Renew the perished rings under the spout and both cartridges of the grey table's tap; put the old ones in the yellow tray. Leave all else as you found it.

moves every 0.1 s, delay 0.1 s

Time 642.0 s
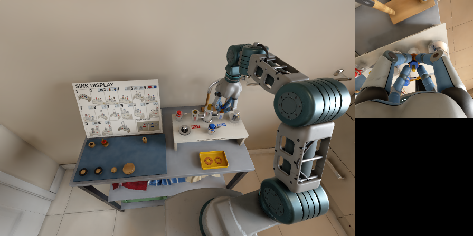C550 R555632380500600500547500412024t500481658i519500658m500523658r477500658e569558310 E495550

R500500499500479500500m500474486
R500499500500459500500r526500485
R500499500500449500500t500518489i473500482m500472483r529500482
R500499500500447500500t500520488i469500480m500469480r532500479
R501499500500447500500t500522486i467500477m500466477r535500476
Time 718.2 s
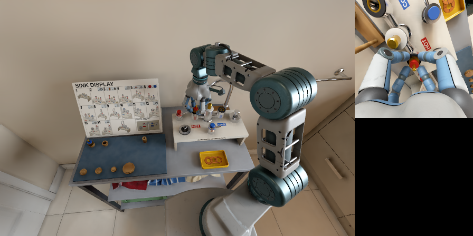C550 R522632377500600500405500470032t500474657i526500657m500526657r474500657e556556315 E495550

R500500500500447500500
R500500500500450500500t500504500i495500500m500495500r505500500
R499500500500466500500
R500500500500483500500
R500499499501493500500t500504500i495500500m500495500r505500500
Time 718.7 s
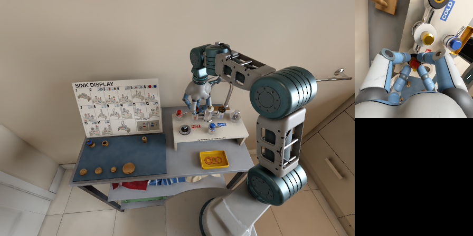C550 R522632377500600499463499407026t500477657i523500658m500522657r478500657e556555315 E495550

R500500500501496500500t500504501i501500500m500499500r501500500
R500500500500497500500i501500500m500501500r500500499
R500500500500497500500t500503499i492500497m500493497r508500497
Rt500511493i478500489m500478489r522500489
R500500500500503500500t500519487i466500480m500466479r533500480
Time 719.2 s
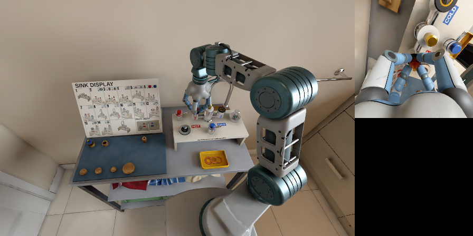C550 R522632377500600500471500404021t500481658i521500657m500521658r480500657e556555315 E495550

R500500500500522500500t500522486i465500477m500464476r535500477
R500499500500541500500t500521487e501502499
R500499500500551500500
R500499500500553500500
R500499500500554500500
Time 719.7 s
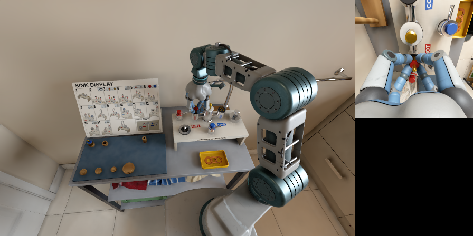C550 R522632377500600500422500437018t500482656i520500657m500519657r481500657e556556315 E495550

R500499500500554500500
R500499500500553500500
R499499500500553500500e500502500
R499499500500553500500
R499499500500553500500
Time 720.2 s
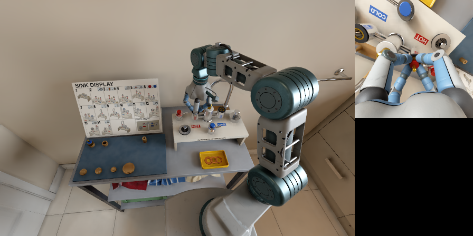C550 R522633377499600500402499520018t500482656i520500657m500519657r481500657e556555315 E495550

R499499500500554500500
R499499501500554500500
R499499501500553500500
R499499501500553500500
R499499501500553500500e500502500
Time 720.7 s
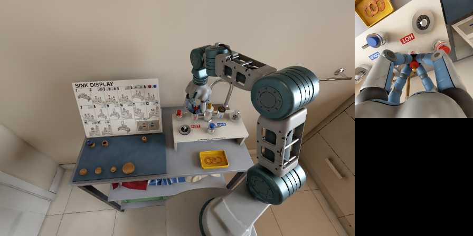C550 R522633377500600500471500596018t500482656i520500657m500519657r481500657e556555315 E495550

R499499501500554500500
R499499501500554500500
R499499502500553500500
R500499502500553500500
R500499502500552501500
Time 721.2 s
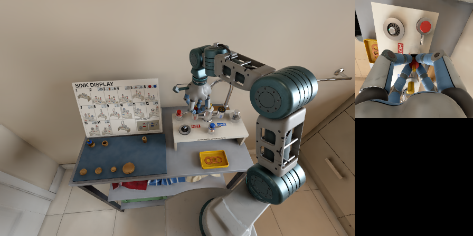C550 R522633377501600500563500578018t500482656i519500657m500519657r481500657e555555315 E495550

R500499502500542501500
R500499502501530500500e500502500
R500499502501525500500
R500499501500524500500
R500499502500524500500
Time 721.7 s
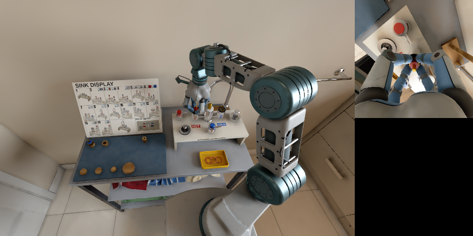C550 R522633377501600500597499524018t500482656i520500657m500519657r481500657e556555315 E495550

R500499502500523500500
R501499501501515501500
R501499501500507501500
Rt500519489i465501477m499465476r534501477
R501499501500502500500
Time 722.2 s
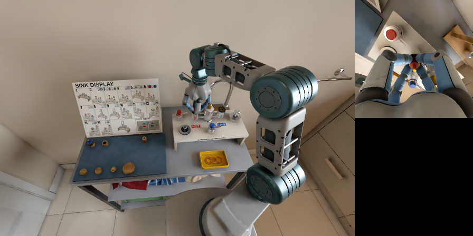C550 R522633377500600500600500500018t500482656i520500657m500519657r481500657e556555315 E495550

Ri465501477m499465476r534501477
Ri465501477m499465476r535501477
Rt500515492i473501484m499472483r527501484
Rt500505498i490500496m500490496r510500496
Rt500499500i501500500m500501500r499500500
Rt500497500i503500500m500503500r497500500
R501500501t500495499i505500499m500505499r496500499
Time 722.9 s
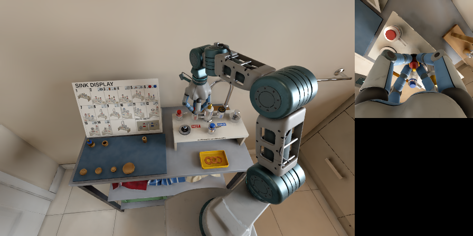C550 R522633377500600500600500499021t500481656i521500658m500521658r478500658e556555315 E495550

Rt500492500i507500499m500508499r493500499
Rt500492501i506500500r493500499
Rt500495502m500504501r496500500
Rm500504501
Rm500504502
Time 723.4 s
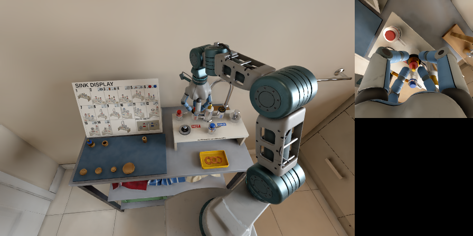C550 R522632377500600500600500498036t500471657i528500657m500526657r471500657e556555315 E495550

hold
Rm500505501
Rm500505501
R501499500
R501490500
R500480500t500499500i501500500m500506501r499500500
R496471499500498500500m500502500
R491469498500496500500m500499500
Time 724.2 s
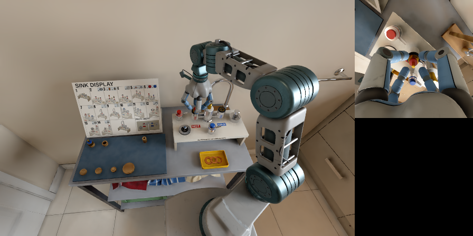C550 R522628377500600500600500498041t500471658i529500657m500531658r471500657e556554314 E495550

R479479497500490500500
R468492495500484500500m500498500
R462502494500480500500
R462506493500480500500
R463508493500480500500e481507508
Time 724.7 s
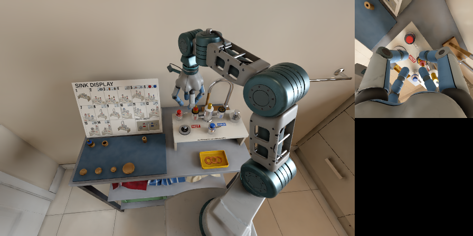C550 R512620376500600500599500516041t500471658i529500657m500530658r470500657e550554316 E495550

R462510493500480500500
R463511494500481500500
R463510494500481500500
R463511493500481500500
R463511493500480501500
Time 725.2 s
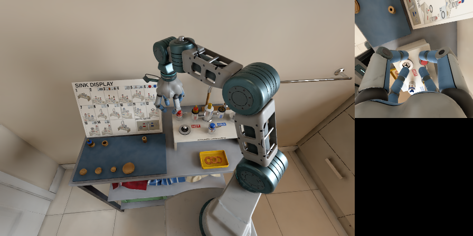C550 R490625372501600500585499553041t500470658i529500657m500530658r470500657e539557320 E495550

R464510494500480501500
R464510494500481501500
R463511493500481500500
R463511493500480500500
R463510494500480500500e474513506
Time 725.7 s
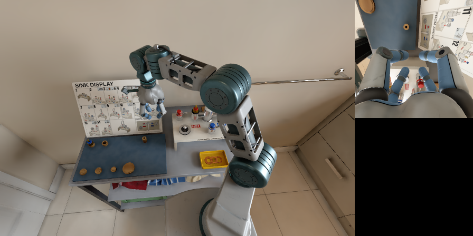C550 R470630369500600500560500580041t500470658i529500657m500530658r470500657e526560324 E495550

R464510494500481501500
R464511493500481501500
R463511493500480500500
R463510494501480500500
R463510494501481501500
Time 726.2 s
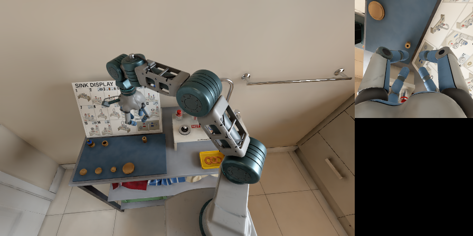C550 R453636366500600500531500595041t500470658i529500657m500530658r470500657e511567328 E495550

R463510493500481501500
R463511493500481500500
R463511494500480500500
R464511493500480501500
R464511493500481501500
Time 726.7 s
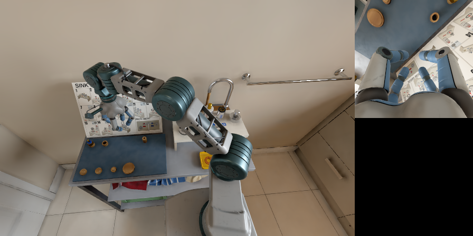C550 R431642363501600500492500600041t500470658i529500657m500530658r470500657e495574330 E495550

R463511493501481500500
R463510494501480500500e466521497
R463510494500480501500
R464511494500481501500
R463511493501481501500
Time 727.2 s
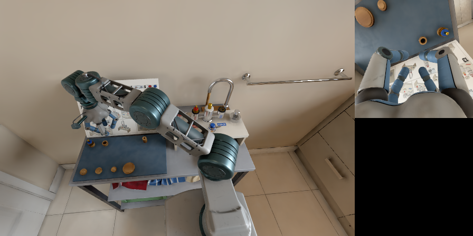C550 R411647360500600500457500590041t500470658i529500657m500530658r470500657e477583330 E495550

R463511492501481500500
R464510493500481500500e462513490
R466510494500483501500e466511490
R469509495501487501500e468512485
R479510496501493501500e476509488
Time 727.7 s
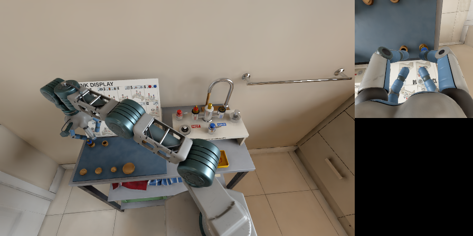C550 R393653356500600500429501570041t500470658i529500657m500530658r470500657e458591327 E495550

R487512498e486502491
R496508501
hold
R500499500500500500500
hold
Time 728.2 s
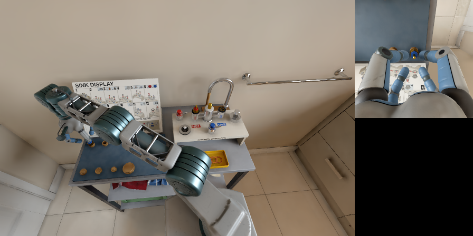C550 R386657355500600500425500566041t500470658i529500657m500530658r470500657e451594323 E495550

hold
R500509500
R500518500
R500523499
R499523499
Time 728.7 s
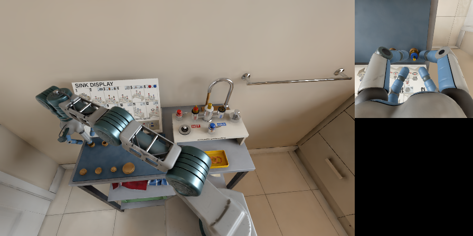C550 R386660355500600500425500566041t500470658i529500657m500530658r470500657e450595323 E495550

R500520499
R500516500
R500508500
hold
hold
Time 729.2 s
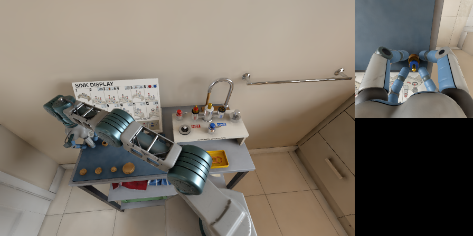C550 R386670355500600500425500566041t500470658i529500657m500530658r470500657e450598324 E495550

Rt500505500i496500500m500494500r504500500
hold
Rt500505500i496500500m500494500r504500500
Rt500505500i496500500m500494500r504500500
Rt500505500i496500500m500494500r504500500
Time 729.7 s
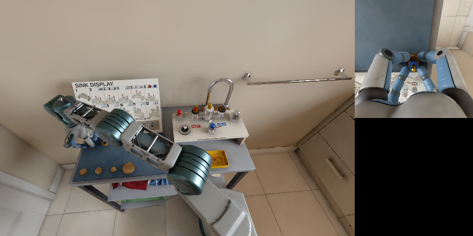C550 R386670355500600500425500566030t500476658i526500657m500524658r474500657e450598324 E495550

Rt500505499i496500500m500494499r504500500
Rt500505499i496500500m500494499r504500500
Rt500501500i496500500m500499499r504500500
Ri496500500r502500500
Ri499500500m500497499r501500500
Rt500510495i487500493m500483492r514500493
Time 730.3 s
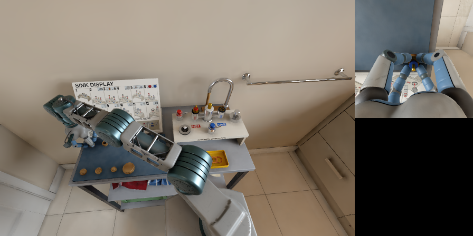C550 R386670355500600500425500566023t500479658i520500658m500521658r478500658e450598324 E495550

Rt500519489i474500484m500470483r527500484
Rt500525485i466500477m500463475r536500476
R500500500r534500477
hold
hold
R501489500
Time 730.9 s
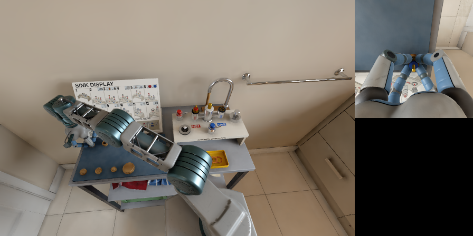C550 R386670355500600500425500566018t500481656i518500656m500519657r480500657e450598324 E495550

R502479500500499500500
R510472501500498500500
R520471503500496500500
R535473507500492500500
R546477508500488500500
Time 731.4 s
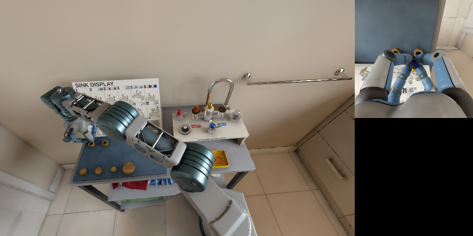C550 R391658356500600500422499562018t500482656i518500656m500519657r480500657e455590324 E495550

R552480508500486500500
R554480508499485499500
R554480508499485499500e549473506
R554480508499485499500
R554480509499485499500
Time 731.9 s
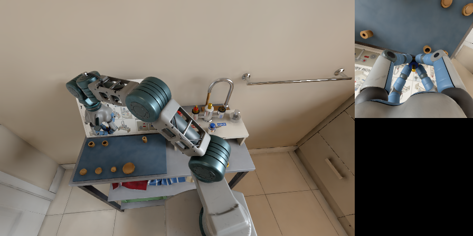C550 R419648360499600501408499540018t500482656i518500656m500519657r480500657e480571327 E495550

R554480508499485499500
R553480508500485500500
R554480509500485500500
R554480509499485499500
R553480509499486499500
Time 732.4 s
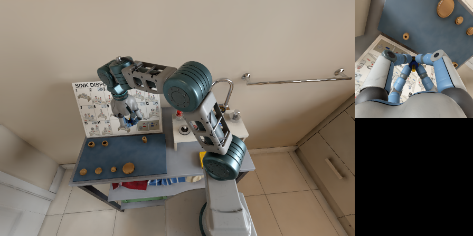C550 R447638364499600501401499514018t500482656i518500656m500519657r480500657e505559326 E495550

R553480509500486499500
R554480508500485499500
R554480509499485499500
R553480509499486499500
R553480509500486499500
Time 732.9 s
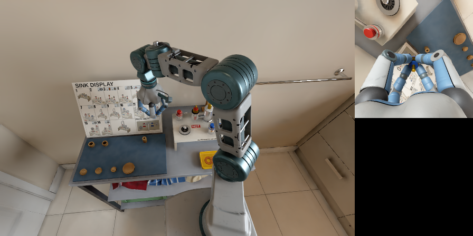C550 R473628368499600500401499489018t500482656i518500656m500519657r480500657e528552321 E495550

R553480508500485499500
R554481508500485499500
R554482509500486500500
R554484509500486500500
R555487509499485499500t500522487
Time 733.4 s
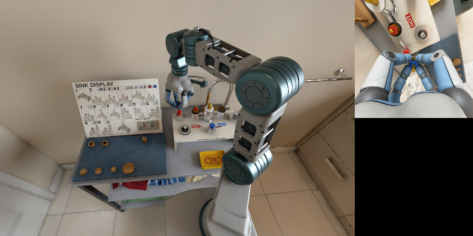C550 R504617372499600501408499461018t500482656i518500656m500519657r480500657e545549314 E495550

R555491509499485499500
R556494509500486499500
R557497509500486500500
R555499509500486500500
R552502509500487500500e519502497
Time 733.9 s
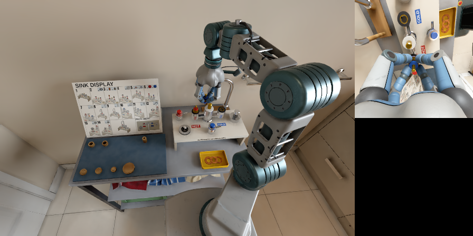C550 R534614376499600499422499438018t500481656i518500656m500519657r480500657e557549309 E495550

R547505508501488499500e517503498
R537510505501490499500
R526515504500493500500
R515518503500496500500
R508516502
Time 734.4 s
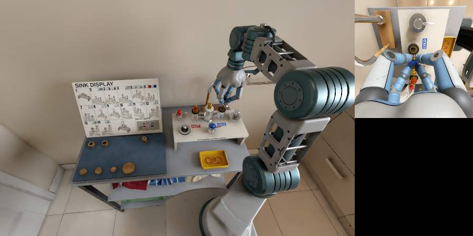C550 R554619379499600499434499425018t500481656i518500656m500519657r480500657e565550308 E495550

R502509500
hold
hold
R500500500
hold
R500504500
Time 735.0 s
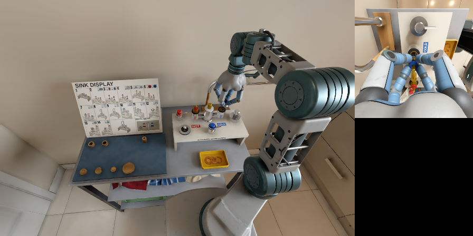C550 R555622380499600500435500424018t500481656i518500656m500519657r480500657e565550309 E495550

R500508500
R500511500
R500511500t500522488m499464475
R500511499
R500510500
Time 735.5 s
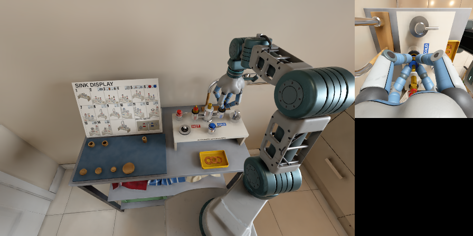C550 R555627380499600500435499424018t500481656i518500656m500519657r480500657e565550309 E495550

R500509500
R500507500
R500506500
R500506501500504500500
R500503500500522499500
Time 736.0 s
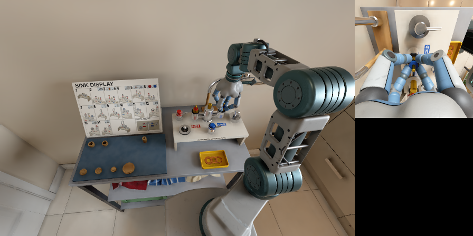C550 R555631379499600500434499425018t500481656i518500656m500519657r481500656e565551310 E495550

R500502500500542499500
R500502500500553500500
R500502500500555500500
R500502501500555500500
R500502501500555500500
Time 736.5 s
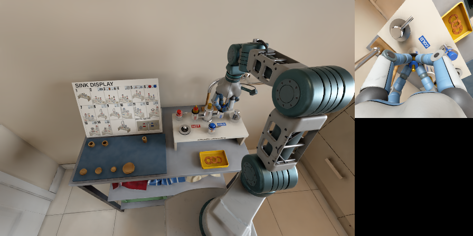C550 R555631379500600500400500494018t500481657i518500656m500519657r481500656e564550310 E495550

R500502501500555500500
R500502501499555500500
R500502501499555500500e498500502
R500502501500555500500
R500502501500555500500
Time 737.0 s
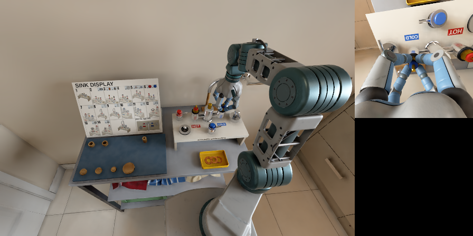C550 R555631380500600500433500574018t500481657i518500656m500519657r481500656e562549310 E495550

R500502501499555500500
R500502501499555500500
R500502501500555500500
R500502501500555500500
R500502501500555500500e496500502
